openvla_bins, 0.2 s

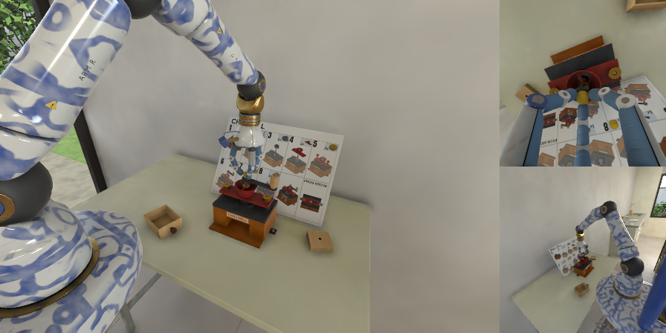R -8 17 682, -5 90 43, -25 -43 87, 20, tips 0 -19 146, 16 10 145, -14 9 145. Base. Camera 530, 3 -88 -47

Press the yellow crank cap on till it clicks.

128 128 128 128 128 128 50 128 127 129 129 129 128 126 129 128 128 128 128
